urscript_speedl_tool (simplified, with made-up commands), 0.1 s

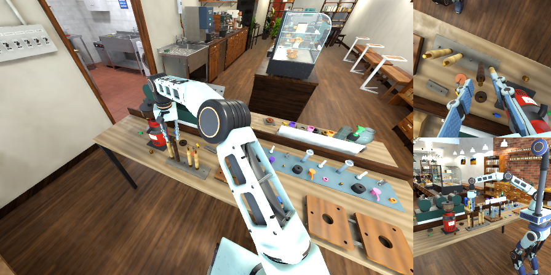R -181 495 520, 0 100 0, -98 0 -22, 40. Base. Head 25 44. Camera 724, 0 69 72, 100 0 0

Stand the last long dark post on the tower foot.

speedl(in_tool([-0.002, -0.010, 0.055, 0.00, 0.00, 0.00]), a=5)
rq_move(181)
set_base([0.000, 0.000, 0.00])
set_head([0.00, 0.00])
